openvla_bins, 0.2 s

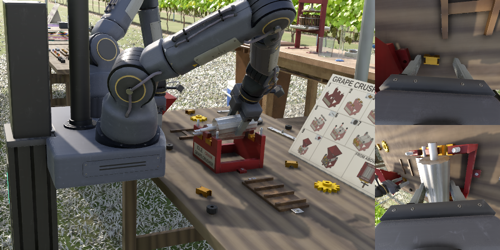R 144 -5 1452, -26 64 73, 30 77 -57, 56. L -116 5 1793, -4 96 27, 24 28 -93, 78. Base. Camera 519, 4 -96 -27

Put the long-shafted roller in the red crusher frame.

127 130 130 122 113 139 108 128 128 128 128 128 128 181 128 128 128
